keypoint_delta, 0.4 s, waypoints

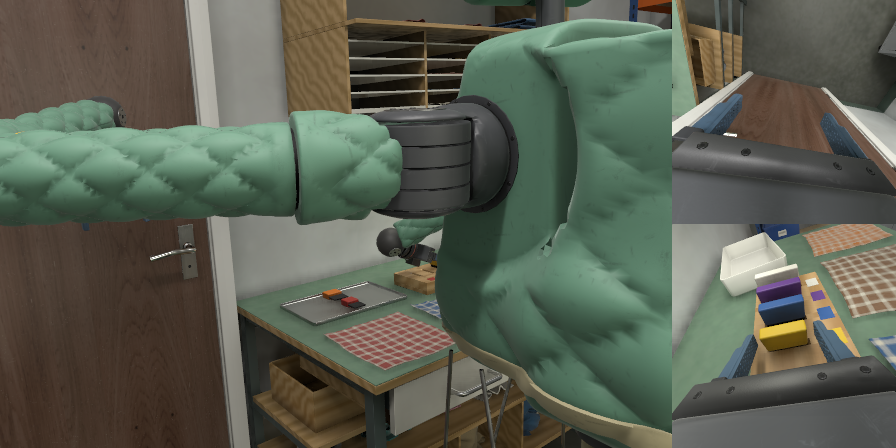R 299 473 1717, 74 42 52, 58 0 -82, 79. L -467 187 1115, 0 100 0, -83 0 -56, 110. Base. Camera 1346, -1 19 98, 100 6 0

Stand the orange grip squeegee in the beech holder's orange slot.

R468465476493507501497503504 L500500500500500501500500501 B500500500
